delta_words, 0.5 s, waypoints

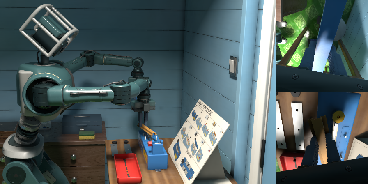R 33 549 1788, 0 100 0, 92 0 40, 16. L 5 505 2187, 0 100 -1, 99 0 12, 25. Base. Camera 1477, 0 21 98, 100 -2 0

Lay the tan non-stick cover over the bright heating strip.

R right 34 down 18 near 25 cw 17 close 16 L up 1 close 25 B500500500
